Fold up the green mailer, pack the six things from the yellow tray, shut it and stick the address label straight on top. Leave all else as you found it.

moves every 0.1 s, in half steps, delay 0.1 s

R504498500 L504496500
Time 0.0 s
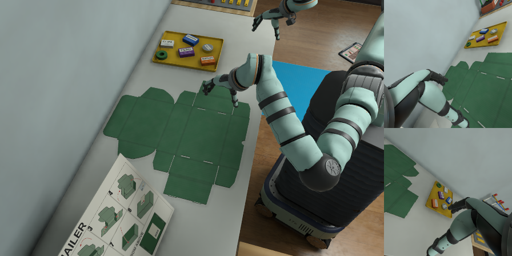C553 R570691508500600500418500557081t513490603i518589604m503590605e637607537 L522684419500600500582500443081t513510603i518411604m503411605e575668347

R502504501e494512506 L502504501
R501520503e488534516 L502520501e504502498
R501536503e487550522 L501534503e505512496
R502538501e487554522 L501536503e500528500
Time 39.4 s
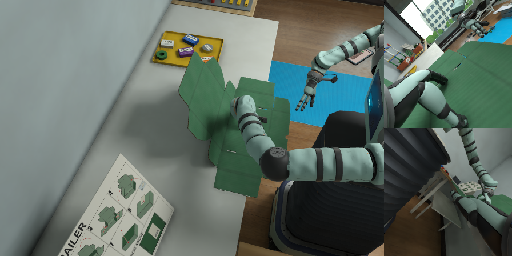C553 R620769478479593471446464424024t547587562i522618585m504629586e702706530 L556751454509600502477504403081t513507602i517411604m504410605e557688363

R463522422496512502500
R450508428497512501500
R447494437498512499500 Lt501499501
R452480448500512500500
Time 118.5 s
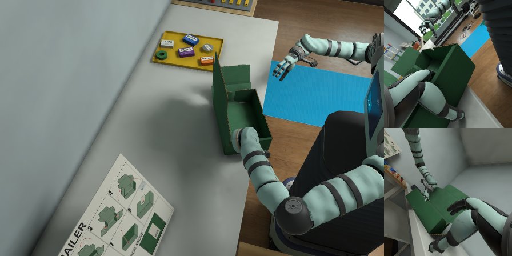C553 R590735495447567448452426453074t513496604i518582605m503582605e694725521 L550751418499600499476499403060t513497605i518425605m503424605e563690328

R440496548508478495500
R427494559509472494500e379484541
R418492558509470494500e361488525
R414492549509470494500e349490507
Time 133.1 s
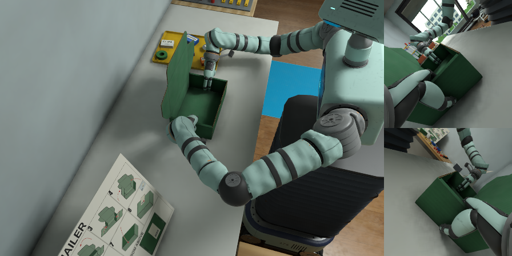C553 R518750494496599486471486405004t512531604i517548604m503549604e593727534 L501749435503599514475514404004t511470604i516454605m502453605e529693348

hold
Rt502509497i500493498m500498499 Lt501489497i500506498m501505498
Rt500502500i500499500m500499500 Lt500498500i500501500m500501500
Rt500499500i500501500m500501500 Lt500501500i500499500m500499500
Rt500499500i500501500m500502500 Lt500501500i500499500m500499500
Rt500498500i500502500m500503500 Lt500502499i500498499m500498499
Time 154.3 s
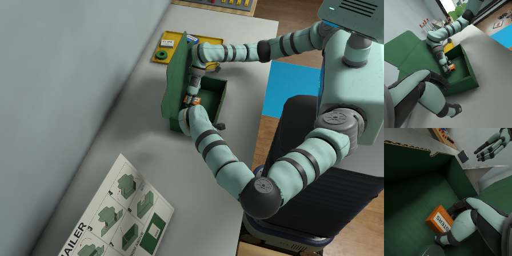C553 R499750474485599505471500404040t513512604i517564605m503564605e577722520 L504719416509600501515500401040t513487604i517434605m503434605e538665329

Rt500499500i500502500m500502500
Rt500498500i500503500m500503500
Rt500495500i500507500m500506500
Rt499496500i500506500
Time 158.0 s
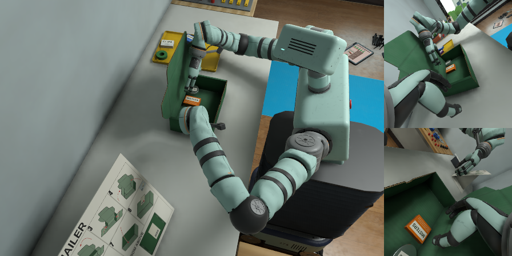C553 R499726475485599505471500404053t513506604i517572605m503572605e554725535 L504719416508600501515500401040t513487604i517434605m503434605e534685327

Re490510501 L504500500
R502500501
R502500501 L502498501
hold
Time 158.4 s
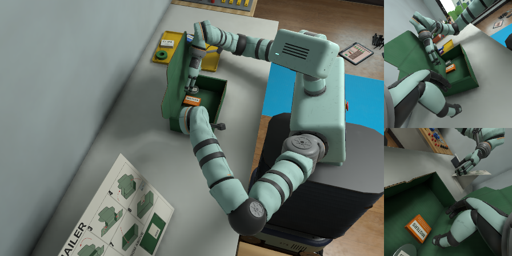C553 R499726475485599505471500404053t513506604i517572605m503572605e552726535 L504719416508600501515500401040t513487604i517434605m503434605e534687327

hold
hold
R514498523500496500500t500497500i500503500m501504500
R529498548500492500500t500492500i500508500m501509500
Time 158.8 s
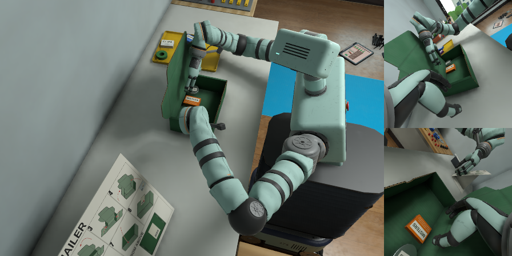C553 R500726475485599505472500404053t513506604i517572605m503572605e552726535 L504719416509600501515500401040t513487604i517434605m503434605e534687327

R543498573500488500500t500492500
R551498589498484499500
R554498596498482499500e559506557
R553498598501482498500e559504552
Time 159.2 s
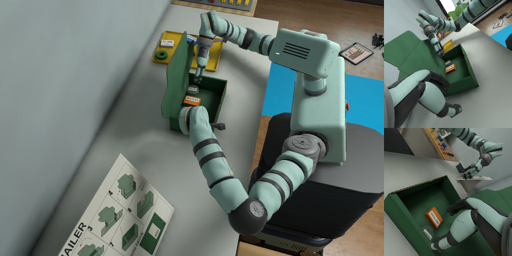C553 R509726492484599502481499402069t513499605i517580605m504580605e562727546 L504719416509600501515500401040t513487604i517434605m503434605e534687327

R545498600501482498500e558498547
R534500602501482498500e553492539
R513504606501480498500e537486527
R492506605501480498500e515480514
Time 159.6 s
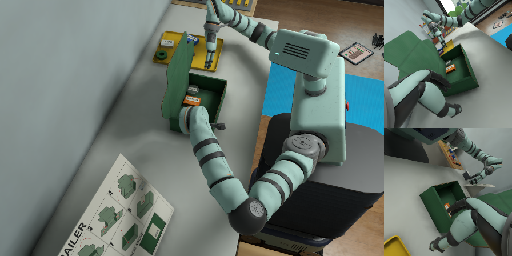C553 R517727517484599500497499400070t513498604i517580605m504581605e577726558 L504719416509600501515500401040t513487604i517434605m503434605e534687327

R468508600501482498500e489474498
R448510593503482499500
R438510587503482499500e452450478 L503498499
R436510583502486501500e443438470
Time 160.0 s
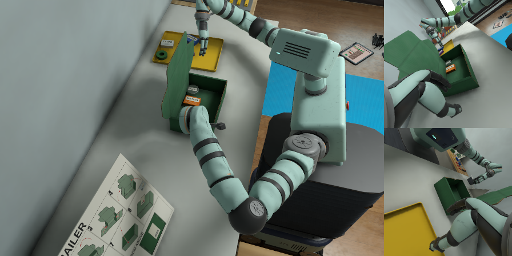C553 R508729535485599497510499400070t513498604i517580605m504581605e575721558 L504719416509600501515500401040t513487604i517434605m503434605e534687327

R445510572503488502500e439448458
R458510558505490503500e433456445
R465514546503492502500e428450430
R479524527e447466445
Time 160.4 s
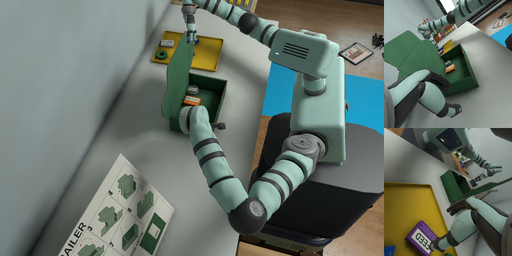C553 R496732550485599496519498402070t513498604i517580605m504581605e562709550 L504719416509600501515500401040t513487604i517434605m503434605e534687327

R495532509504498500500
R501522503
R504506500
hold
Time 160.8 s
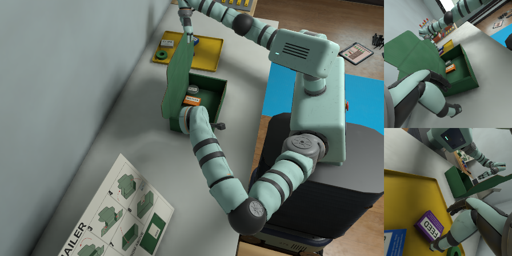C553 R494738553485599496520499402070t513498604i517580605m504581605e556706543 L504719416509600501515500401040t513487604i517434605m503434605e534687327

hold
hold
hold
R505516496t500505500i500496500m500495500
R505534496499500502500
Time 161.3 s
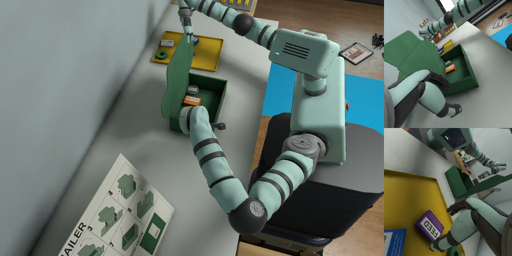C553 R494738553485599497520500402070t513498604i517580605m504581605e556706543 L504719416509600501515500401040t513487604i517434605m503434605e534687327

R507544497t500505500i500496500m500495500
R507546497t500504500i500496500m500495500
R507534497t500505500i500496500m500495500
R505520496i500496500m499495500
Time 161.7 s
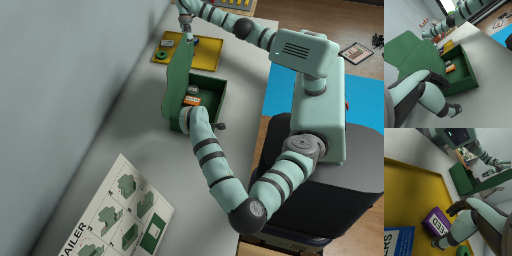C553 R494747553485599496520500402059t513503605i517575605m504575605e557713544 L504719416509600501515500401040t513487604i517434605m503434605e534687327

R505508496t500504500i501496500m499495500
Rt500504500i501496500m500495500
Rt500504500i500495500m500495500
Rt500504500i500495500m500495500
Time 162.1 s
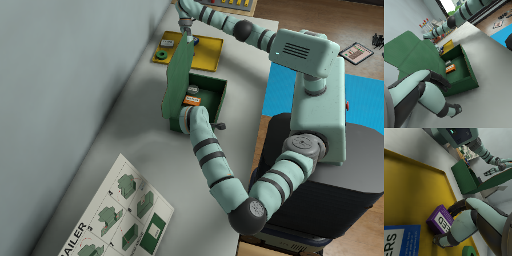C553 R494750552485599496520500402049t513508605i518571605m503569605e557715544 L504719416509600501515500401040t513487604i517434605m503434605e534687327

Rt500499500i500495500m500501500
Rt500499500i500495500m500501500
Ri500495500
R505496499t500505500i500498500m500498500
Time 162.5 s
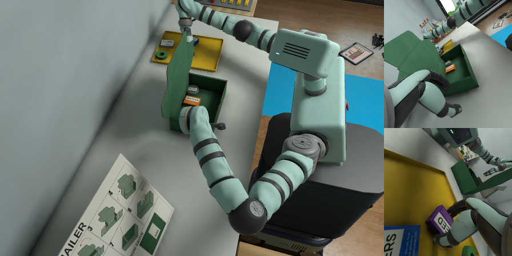C553 R494750552485599496520500402047t513508605i518567605m503568605e557715544 L504719416509600501515500401040t513487604i517434605m503434605e534687327

R505488499t501513499i500494499m500495499
R505476499t501521497i500490498m500493499
R507458497t501520497i500489498
R507446497t501521497i500487498m500492499
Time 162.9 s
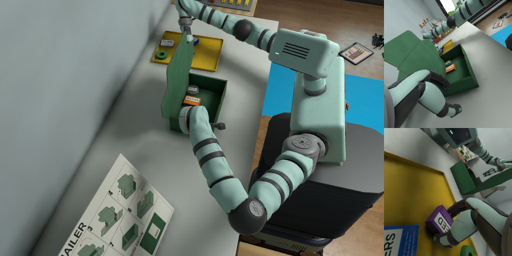C553 R494748553485599496520500402044t513510605i518566605m503567605e557713544 L504719416509600501515500401040t513487604i517434605m503434605e534687327

R507440497
R507442497i499487498
R507454497t501520496
R507470497
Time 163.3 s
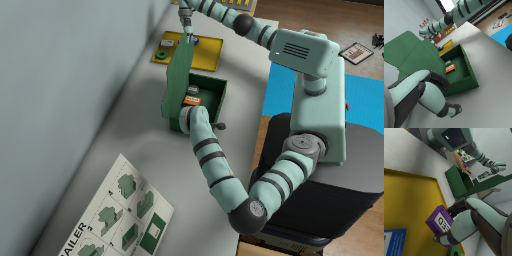C553 R494737553484599496520500402043t513511605i518566605m503566605e556705543 L504719416509600501515500401040t513487604i517434605m503434605e534687327

R507484497
hold
hold
hold
hold
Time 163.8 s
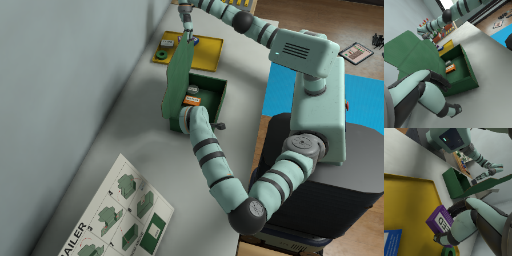C553 R494733553485599496520500402043t513511604i517566605m503566605e555702542 L504719416509600501515500401040t513487604i517434605m503434605e534687327

R520492479502504501500
R534488462502506501500
R553486448498510499500e570552561
R563484431497514501500
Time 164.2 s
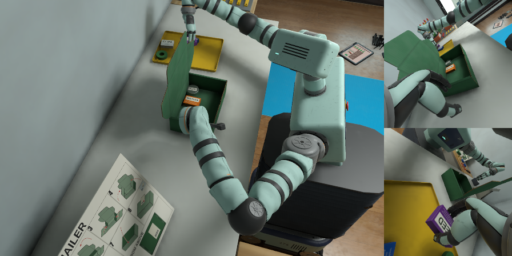C553 R498732547484599499517501401043t513511604i517566605m503566605e562709549 L504719416509600501515500401040t513487604i517434605m503434605e534687327

R569484418497514501500
R568482415497514498500
R563482412497514498500
R553484408496514500500
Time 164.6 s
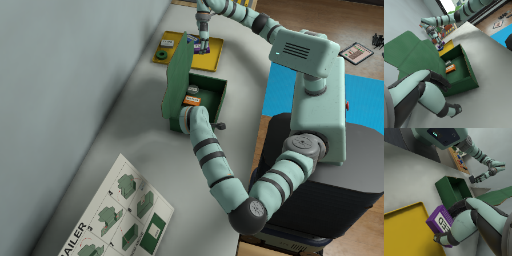C553 R512728530484599501505502400043t513511604i517566605m503566605e577717560 L504719416509600501515500401040t513487604i517434605m503434605e534687327

R534486401496516500500
R516488397497516498500
R495490396498514499500
R476494397497514501500e438514460
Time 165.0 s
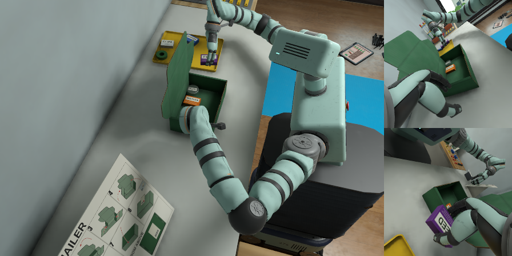C553 R518726509484599502493501400043t513511604i517566605m503566605e579719561 L504719416509600501515500401040t513487604i517434605m503434605e534687327

R465496399497514501500e430514450
R459496402497512501500e430508446
R458496404497512501500e430504441
R456496403499512502500e433502436
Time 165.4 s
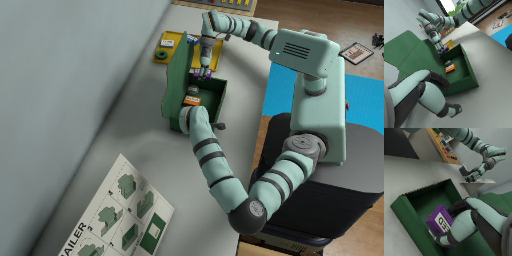C553 R508726485485599503482501402043t513511604i517566605m503566605e562720548 L504719416509600501515500401040t513487604i517434605m503434605e534687327

R456498403499514502500e438500429
R458498404498514503500
R463510414498510503500
R471528431499508502500
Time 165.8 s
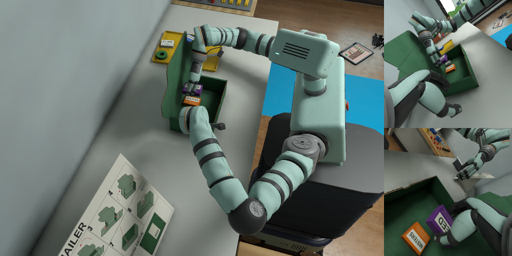C553 R500727467486599505474501403043t513511604i517566605m503566605e552719537 L504719416509600501515500401040t513487604i517434605m503434605e534687327

R483548459499506502500
R495564485
R501568498
R503562502
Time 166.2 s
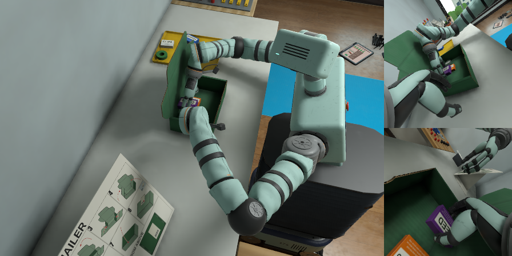C553 R496739459486599505471500404043t513511604i517566605m503566605e549725530 L504719416509600501515500401040t513487604i517434605m503434605e534687327

R503550502
R503538499
R503520499
hold
